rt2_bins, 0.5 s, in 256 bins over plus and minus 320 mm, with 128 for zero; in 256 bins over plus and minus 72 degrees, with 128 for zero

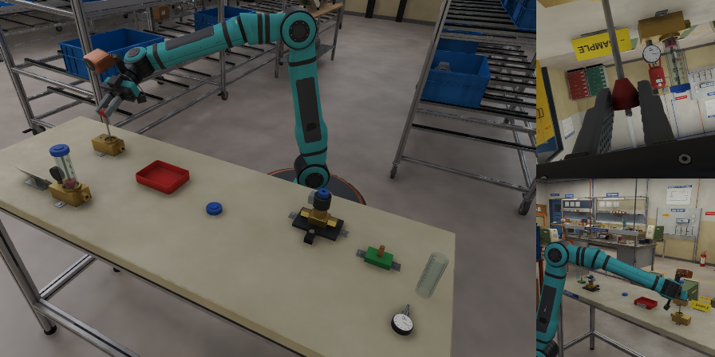R 399 -686 146, 86 -21 -46, 23 97 0, 24. Base. Camera 1328 -41 620, -82 -10 -57, -15 99 5

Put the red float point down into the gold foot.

0 128 128 105 128 128 128 215 128 128 128
